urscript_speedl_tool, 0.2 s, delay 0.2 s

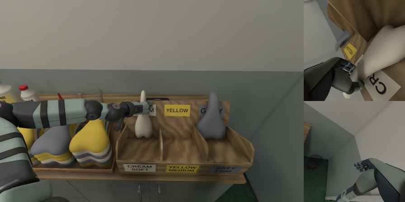R 532 207 117, 1 100 0, 74 -1 67, 81, tips 13 -10 103, 18 89 104, 3 90 105, -11 90 102. L -43 466 491, 1 51 86, -100 -3 3, 27, tips 13 -20 104, 18 -60 105, 3 -59 105, -11 -57 101. Base. Head 23 41. Camera 1548, 0 66 75, 100 0 0

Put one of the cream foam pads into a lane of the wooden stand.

speedl(in_tool([0.000, 0.000, 0.000, 0.00, 0.00, 0.00]), a=5) # right
rq_move(0) # right
set_thumb([0.000, 0.000, 0.000]) # right
set_index([0.000, 0.000, 0.000]) # right
set_middle([0.000, 0.000, 0.000]) # right
set_ring([0.000, 0.000, 0.000]) # right
speedl(in_tool([0.000, 0.000, 0.000, 0.00, 0.00, 0.00]), a=5) # left
rq_move(157) # left
set_thumb([0.001, 0.007, 0.000]) # left
set_index([0.000, -0.007, 0.001]) # left
set_middle([0.000, -0.005, 0.001]) # left
set_ring([0.000, -0.006, 0.000]) # left
set_base([0.000, 0.000, 0.00])
set_head([0.00, 0.00])
